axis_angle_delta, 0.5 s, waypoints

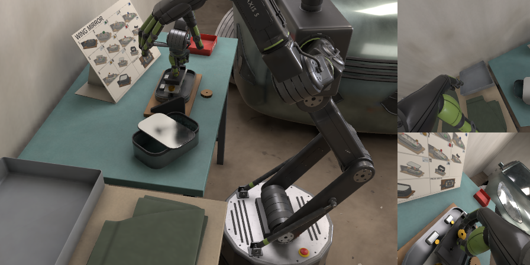R 436 -230 915, 0 -1 -100, -7 -100 1, 17, tips 14 31 124, 24 63 125, 6 62 125, -10 41 57, -22 41 52. L 459 383 1353, 0 0 -100, -100 0 0, 96, tips 15 12 123, 21 -106 124, 4 -106 125, -13 -107 122, -28 -104 102. Base. Camera 480 1217 1791, -7 -77 -63, -100 9 1

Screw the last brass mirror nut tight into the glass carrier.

right position: 0.1 -0.1 0.1; rotation: 0.00 0.00 -1.00 63.8; gripper: 0.2; thumb: 0.5 2.1 -0.7; index: -0.2 -1.0 -0.3; middle: 0.0 -0.9 -0.4; ring: -0.1 0.3 -0.2; little: 0.0 0.0 0.0
left position: 0.0 -0.1 -0.1; rotation: 0.91 -0.28 -0.30 0.1
base: 0.0 0.0 0.0
